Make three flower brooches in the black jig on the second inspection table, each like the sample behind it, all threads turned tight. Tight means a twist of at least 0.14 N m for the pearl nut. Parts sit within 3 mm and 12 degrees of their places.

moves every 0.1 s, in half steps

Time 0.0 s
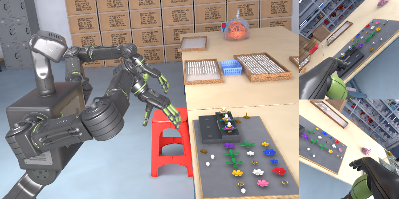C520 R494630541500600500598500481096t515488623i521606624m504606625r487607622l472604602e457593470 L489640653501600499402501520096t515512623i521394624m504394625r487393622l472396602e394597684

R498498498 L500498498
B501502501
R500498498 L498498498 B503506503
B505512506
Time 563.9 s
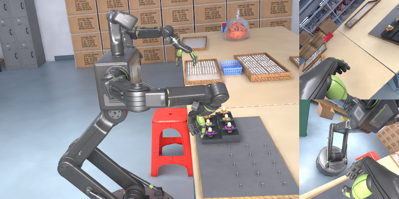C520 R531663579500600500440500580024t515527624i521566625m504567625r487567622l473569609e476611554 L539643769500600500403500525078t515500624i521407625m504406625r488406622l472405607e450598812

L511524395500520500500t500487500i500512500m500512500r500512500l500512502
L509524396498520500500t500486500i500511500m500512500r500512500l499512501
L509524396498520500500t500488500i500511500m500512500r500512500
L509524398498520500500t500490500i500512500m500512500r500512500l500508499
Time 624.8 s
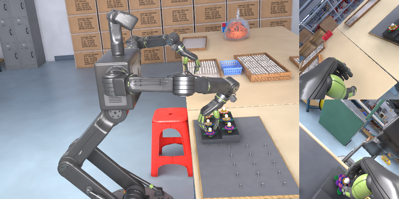C520 R552685636500600500400500490024t515527625i521566625m504567625r487567622l472569609e520617598 L546652765500600500402500519025t515473625i521434625m504433625r487433622l472431609e462615815

hold
R498498498
hold
hold
R496496499t500506500i500494500m500495500r500494500l500494500
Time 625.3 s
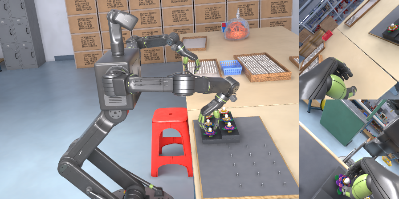C520 R552685636500600500401500490024t515527625i522566625m504567625r487567622l472568610e520617599 L546652765500600500402500520025t515473625i521434625m504433625r487433622l472431609e462615815

Ri500490500m500490500r500490500
Rt500506500i499495500m500493500r500495500l500494500
Rt500506500i499495500m500495500r500495500l500495500
Rt501504499i499497499m501500500r500495500l500493500
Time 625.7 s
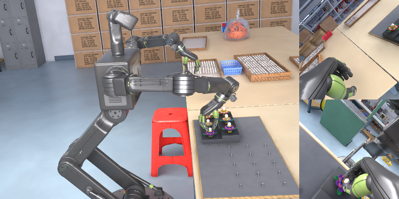C520 R551685636500600500401500490010t514534625i521560626m504558625r487559622l472560610e520617598 L546652765500600500402500519025t515473625i521434625m504433625r487433622l472431609e462615815

Rt501510497i500493498m500499499
Rt502512496i500492497m500499499
Rt501511496
R498498498500508500500t502512496i499490497m500496499r500497500l500498500
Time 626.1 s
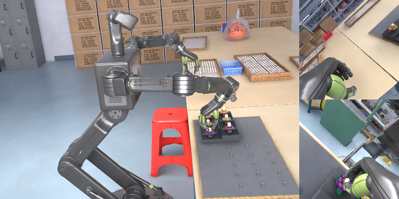C520 R551685636500600500400500490007t515536624i521559626m504558625r487555622l472556610e520617598 L546652765500600500402500519025t515473625i521434625m504433625r487433622l472431609e462615815

R498498498500546500500t502513496i499489497
R497500496500586500500t502514495i499488496m501495498
R497500494502602500500t503515495e468502434 Le500502500
R495500495502606498500t506515495i499490496
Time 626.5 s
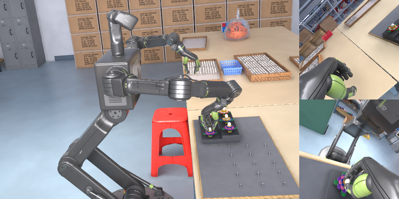C520 R551685636500600500414500551007t510536624i522556625m504559625r487552622l472554610e516618589 L546652764500600500402500519025t515473625i521434625m504433625r487433622l472431609e462615815

R495500495500608498500t508516495i499491497
R495498497502606500500
R495498497502606500500t509515495i499495498m500492497
R495498497502596498500
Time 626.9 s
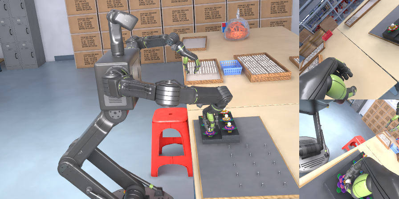C520 R551685635500600500476500597006t510537623i521555625m504560626r487552622l472554610e504616572 L546652765500600500402500520025t515473625i521434625m504433625r487433622l472431609e462615815

R498498498502536498500t510513496
R500498498502476500500t507509497i499496498m500493497
R500500500500468500500t501503499i500498499m500498499
Rt497499500i500500499m500502500r500501500l500501500
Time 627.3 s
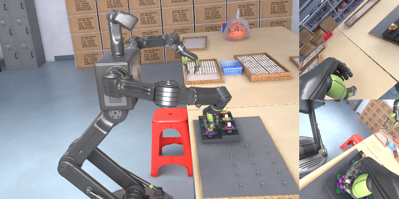C520 R551685635500600500472500596007t513535624i522557625m504559625r487552622l472554610e502616571 L546652765500600500402500519025t515473625i521434625m504433625r487433622l472431609e462615815

Rt497498500i500502500m501505501r500504500l500504500
Rt498496500i500504500m501506500r500506500l500506500
Rt502492500i500510501m500508500r500514500l500513500
Rt503493500m500504499
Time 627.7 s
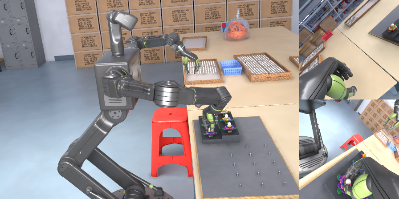C520 R551685635500600500472500596021t512530624i522564625m504567625r487562622l472564610e502616571 L546652764500600500402500519025t515473625i521434625m504433625r487433622l472431609e462615815

Rt503496500i500505500m500501500l501507500
Rt502499500l501503500
hold
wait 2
R500498498500460500500e526500528
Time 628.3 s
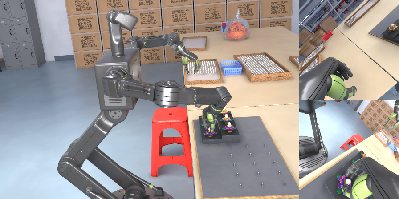C520 R551685635500600500472500596024t514527624i522566625m504567625r487567622l473569610e502616571 L546652765500600500402500519025t515473625i521434625m504433625r487433622l472431609e462615815

R502498498500422500500
R502498502500410500500
R500498502500410500500
R500498502500408500500
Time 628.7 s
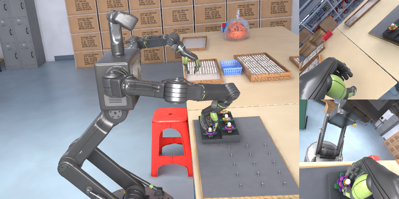C520 R551685635500600501421500561024t514527624i522566625m504567625r487567622l473569610e513618584 L546652765500600500402500519025t515473625i521434625m504433625r487433622l472431609e462616815

R500498502498408500500
R498498502498408500500
R498496502498416500500
R500498500500448500500
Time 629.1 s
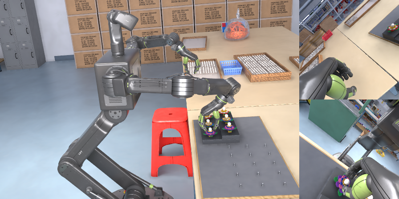C520 R551685636500600500400500498024t514527624i522566625m504567625r487567622l473569610e520617597 L546652765500600500402500519025t515473625i521434625m504433625r487433622l472431609e462616815

R498498500500482500500
hold
hold
R500500498
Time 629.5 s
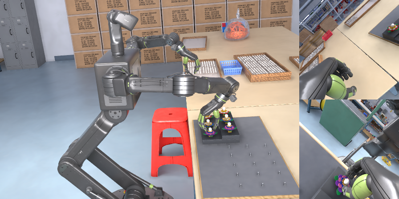C520 R551685636500600500401500490024t514527624i522566625m504567625r487567622l473569610e520617598 L546652764500600500402500519025t515473625i521434625m504433625r487433622l472431609e462616815

R502500498t501505501i499495501m500494500r500495500l500495500
Rt501502500i499498500m500499500
Rt501510498i499495499m500497499r500494500l500494500
Rt500505500i500493500m500495500r500494500l500494500
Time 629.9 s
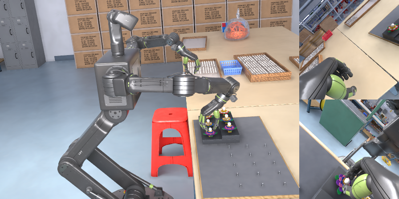C520 R552685636500600500400500490017t515531624i521563625m504564625r487562622l473564610e520617599 L546652765500600500402500519025t515473625i521434625m504433625r487433622l472431609e462616815

Rt500502500i500496500m500495500
Rt500495501i500502500m500495500
Rt501504499i500496499m500499500r500496500l500496500
Rt501514496i500490498m500498499
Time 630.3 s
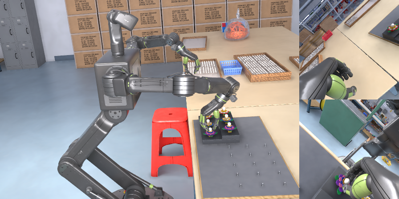C520 R552685636500600500400500490013t515532624i521561625m504559625r487557622l473559610e520617599 L546652765500600500402500519025t515473625i521434625m504433625r487433622l472431609e462616815

Rt502524491i500485495m500496497r501500500l500500499
Rt503523491i499485494m500495497r500499500l500499499
Rt503522491i499484493m500493497r500498500l500498500
Rt503520492i498484494
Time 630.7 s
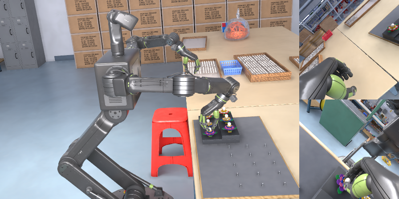C520 R552685636500600500400500490006t515538623i522558625m504559624r487555622l472556609e520617599 L546652765500600500402500519025t515473625i521434625m504433625r487433622l472431609e462616815

R498498498500506500500
R498498498500544500500e491498481
R497498496500586498500
R497500494500604498500t505519493i499486495
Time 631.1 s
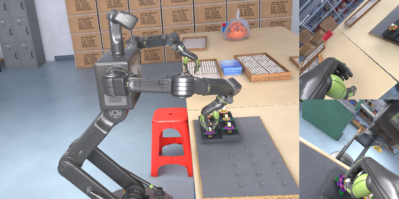C520 R552685636500600499403501523006t512537623i521556625m504560625r487553622l473555609e518617594 L546652765500600500402500519025t515473625i521434625m504433625r487433622l472431609e462615815

R497500494502606500500t507518493i499489495
R497500496502606500500t507517494i499492497
R497500496502608498500t508516495i499494498
R497500496502608498500t509515495i499495498m501490496e432482421
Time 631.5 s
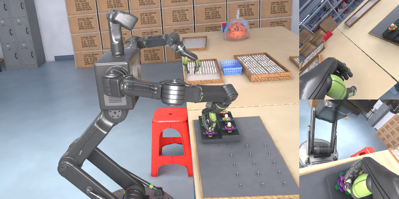C520 R551685635500600500449500586005t512538623i521554625m504561626r487553622l473555609e507618576 L546652764500600500402500519025t515473625i521434625m504433625r487433622l472431609e462615815

R495500497502596498500
R498498498502534500500i499493497m501489496r500498500l500499500
R500498498500474500500t504511496i500495498m500492497r500499500
R502500500500468500500t500504499i500498499m500498499
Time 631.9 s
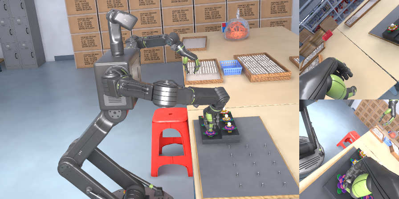C520 R551685635500600500477500597005t517537624i521555625m504560625r487552622l473554609e502616571 L546652764500600500402500519025t515473625i521434625m504433625r487433622l472431609e462615815

Rt498499500i500501500m500502500r500502500l500502500
Rt498497500i500503500m500505500r500505500l500504500
Rt498495500i500505500m500506500r500507500l500506500
Rt499491500i500510500m500508500r500514500l499511500
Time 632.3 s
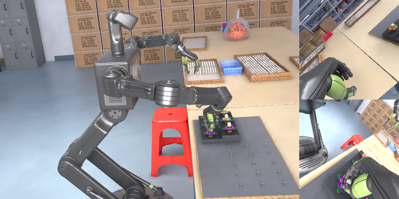C520 R551685635500600500471499596012t515534624i521558625m504564625r487556622l473557609e503616572 L546652764500600500402500519025t515473625i521434625m504433625r487433622l472431609e462615815

Rt500493500m500503500r500511500l499511500
R498498498l501507500
Rl501504500
Rt500499501
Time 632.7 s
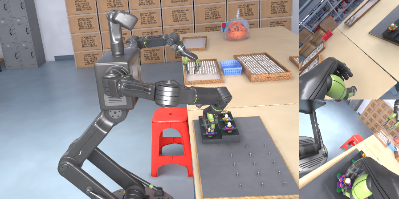C520 R551685635500600500471500596024t515528624i521566625m504567625r487567622l473568609e503616572 L546652765500600500402500519025t515473625i521434625m504433625r487433622l472431609e462615815

hold
hold
R500498498500462498500
R500498500500422498500
R502498502500410500500
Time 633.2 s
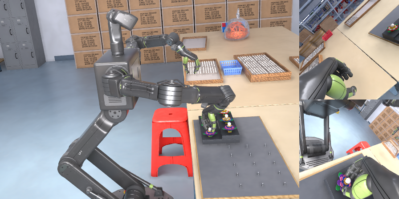C520 R551685635501600500446500584025t515527625i521567625m504567625r487567622l473569609e508617577 L546652764500600500402500519025t515473625i521434625m504433625r487433622l472431609e462615815

R502498502498410502500
R500498502498408500500
R498498502500406500500
R498498500500408500500
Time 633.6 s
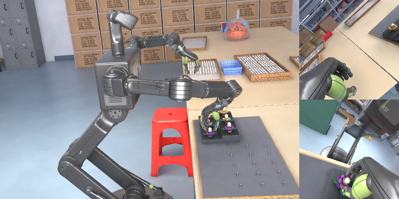C520 R552685636500600501405500530025t515527625i521567625m504567625r487567622l473569609e517618592 L546652765500600500402500519025t515473625i521434625m504433625r487433622l472431609e462615815

R498498500498416500500
R498498500498448500500
hold
hold
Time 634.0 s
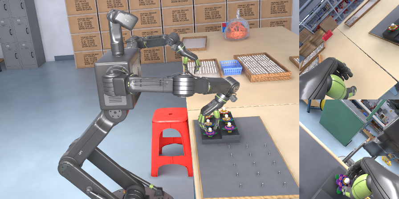C520 R552685636500600500400500490025t515527625i521567625m504567625r487567622l473569609e520618598 L546652765500600500402500519025t515473625i521434625m504433625r487433622l472431609e462615815

R498498498500500500500
Rt500506500i500496501m500494500r500494500l500495500
Ri500490501m500489500
R498498500t500506500i500490500m500495500r500494500l500495500
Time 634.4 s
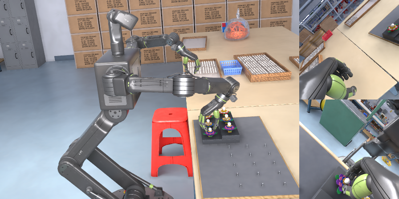C520 R552685636500600500401500490016t515531625i521563626m504562626r487563622l473565609e520618599 L546652764500600500402500520025t515473625i521434625m504433625r487433622l472431609e462615815

Rt500506500m500495500r500494500l500494500e501492504
Rt501504499m500499500r500491500l500490500
Rt501510497i499494498m501497499
Rt502512495i499492497m501497498
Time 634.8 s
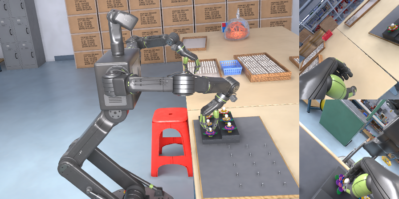C520 R552685636500600500400500490009t515534625i521559626m504558625r487554622l472556610e520617599 L546652765500600500402500519025t515473625i521434625m504433625r487433622l472431609e462615815

Rt501510496
R498498498500506500500t501510497i500491497
R497498496500544500500t502513496i500490496m500497499
R497498494500586498500t502515495i499489496
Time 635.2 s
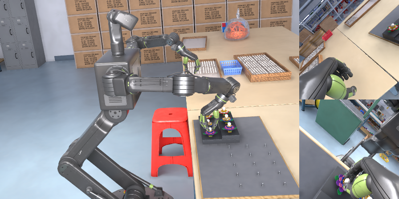C520 R552685636500600500400500504007t514535624i522558626m504557625r487553622l473554609e520617597 L546652765500600500402500519025t515473625i521434625m504433625r487433622l472431609e462615815

R497500494500604498500m500496498
R495500495502606500500t505516494m500495498
R495498497502608500500t508518493i499490496m500494497
R495498497502610500500i499489496e439488418 Le500502500
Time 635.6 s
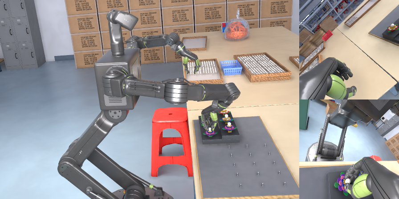C520 R551685635500600499433500574006t511536623i521557625m504558625r487553622l473554609e511618581 L546652764500600500402500520025t515473625i521434625m504433625r487433622l472431609e462615815

R495498497502608498500t508517494
R495496497502600498500t509517494m501493497
R497496496502564500500t512516494i499491496m501491497
R498498498502524500500t509517494i499494498m501488496r500498500l500499500
